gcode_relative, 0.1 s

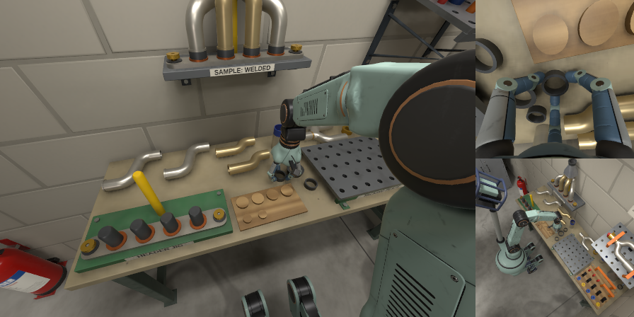R 459 -61 775, 1 0 -100, 64 77 1, 37, tips 0 -26 146, 23 13 146, -22 13 146. Base. Head -14 45. Camera 103 190 1259, 69 -18 -70, -25 -97 0

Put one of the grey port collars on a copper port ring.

G91 G1 X0.0 Y0.0 Z4.9 A0.0 B0.0 C0.0 S22.1
